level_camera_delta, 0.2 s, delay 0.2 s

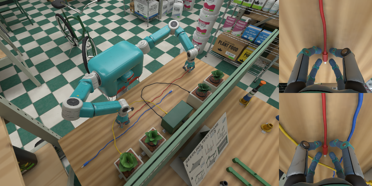R -157 952 428, -13 99 -11, -4 -11 -99, 33, tips 0 -23 123, 23 0 123, 0 23 123, -23 0 123. L 442 951 972, 12 99 10, -99 11 7, 32, tips 0 23 123, 23 0 123, 0 -23 123, -23 0 123. Base. Camera 1791, -3 80 59, 100 3 0

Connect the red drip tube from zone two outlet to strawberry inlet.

R500507500500500500498t500502499i496500499m500497499r504500499 L500507500500500500500t500500500i500500500m500500500r500500501 B500500500
